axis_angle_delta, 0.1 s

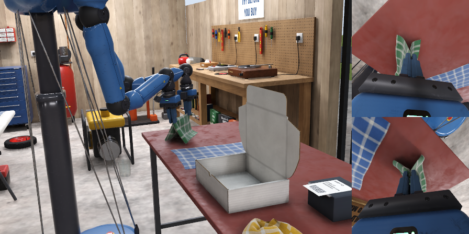R 427 4 112, 11 2 -99, -72 69 -7, 9. L 547 131 112, -1 -9 -100, 73 -69 6, 4. Base. Camera -41 -1682 527, 27 94 -22, 96 -29 -5

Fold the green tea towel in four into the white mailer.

right position: -1.9 -1.5 2.4; rotation: -0.40 -0.25 0.88 6.3; gripper: 0.5
left position: -3.5 -0.6 2.5; rotation: -0.05 -0.47 0.88 6.8; gripper: 0.0
base: 0.0 0.0 0.0
